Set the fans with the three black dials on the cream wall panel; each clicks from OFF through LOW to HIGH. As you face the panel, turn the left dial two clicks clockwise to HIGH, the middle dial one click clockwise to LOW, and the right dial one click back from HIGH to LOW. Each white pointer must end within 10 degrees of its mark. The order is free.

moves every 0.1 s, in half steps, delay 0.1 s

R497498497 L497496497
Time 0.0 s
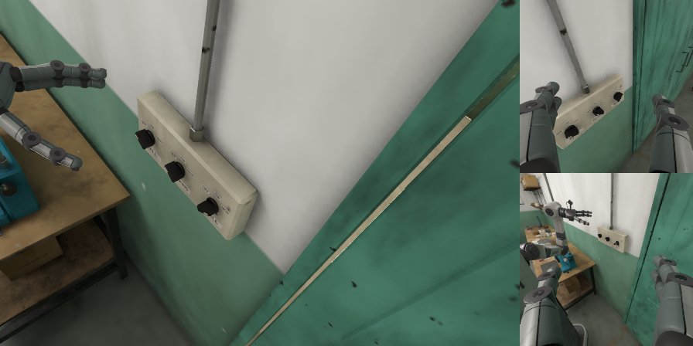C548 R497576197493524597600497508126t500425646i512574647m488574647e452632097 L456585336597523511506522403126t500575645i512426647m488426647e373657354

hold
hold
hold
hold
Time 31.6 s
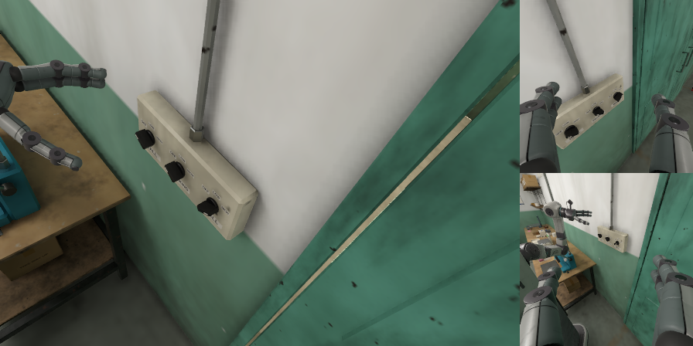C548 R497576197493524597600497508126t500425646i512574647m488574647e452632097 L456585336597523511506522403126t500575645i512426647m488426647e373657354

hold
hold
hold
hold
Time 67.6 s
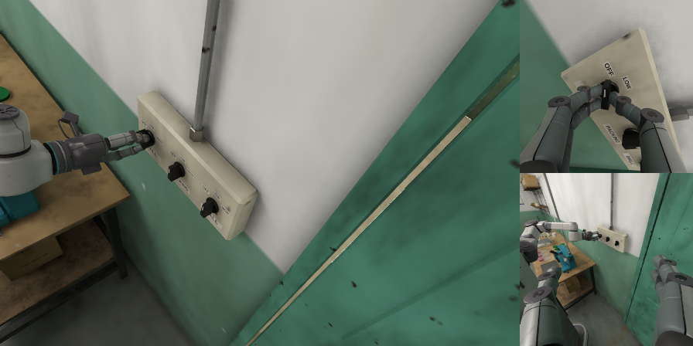C548 R497576197493524597600497508126t500425646i512574647m488574647e452632097 L466630371569524568550416479005t500510645i512489646m488488647e333605353

L497498497510504509500m500525487
L497498497523508523500e500494500
L497498497539514540500
L497498497551518551500
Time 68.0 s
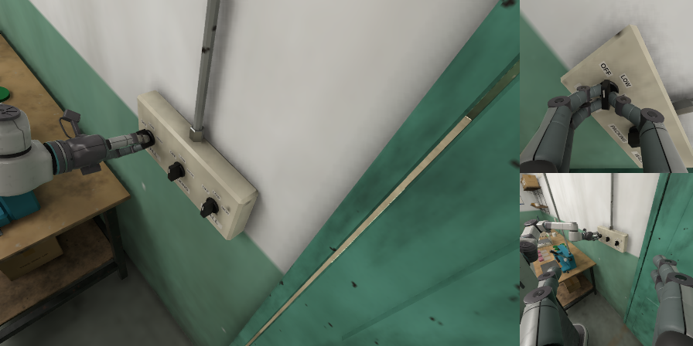C548 R497576197493524597600497508126t500425646i512574647m488574647e452632097 L466630371569524568556422471004t500509645i512489646m488489646e333604353

L497498497555520555500
L497498497557520556500
L497498497557520556500
L497496497557522556500
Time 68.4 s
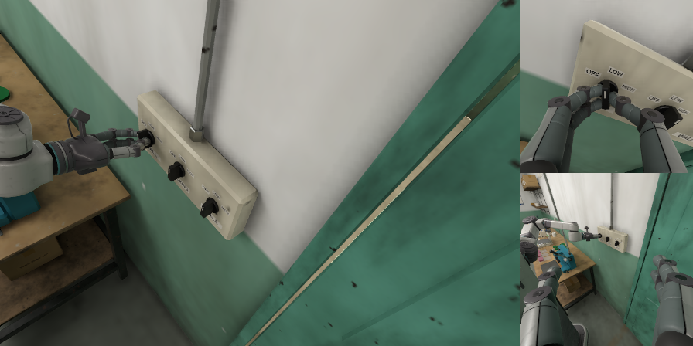C548 R497576197493524597600497508126t500425646i512574647m488574647e452632097 L466630371569524568572473436004t500510645i512489645m488489646e334598352

L497496497555522555500e502468491
L497496497555520555500
L497496497555520555500
L497496497557520556500
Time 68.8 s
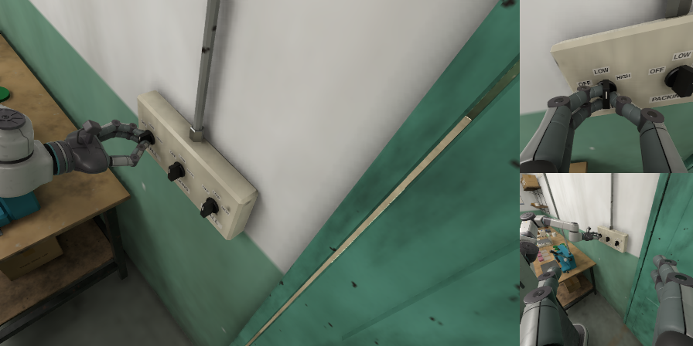C548 R497576197493524597600497508126t500425646i512574647m488574647e452632097 L466630371569524568561530427004t500510646i512490645m488490646e336591350

L497496497557520556500i500522490m500522489
L498496496553520555500
L498496496545516546500
L498496496532512534500
